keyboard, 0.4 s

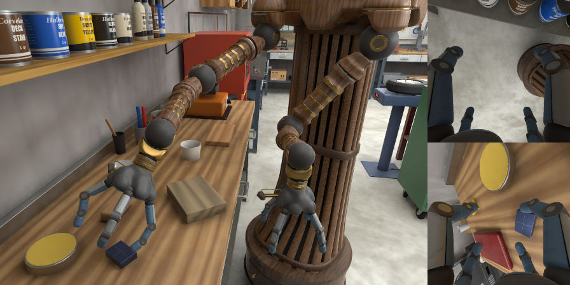R -267 492 570, -43 73 -53, 87 49 -4, 127, tips 0 -74 179, 74 0 179, 0 73 179, -74 0 179. L 256 663 772, 0 100 0, -71 0 70, 195, tips 0 110 179, 110 0 179, 0 -110 179, -110 0 179. Camera 1466, 0 40 92, 100 1 0

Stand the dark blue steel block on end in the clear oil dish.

R> f9 L> f9
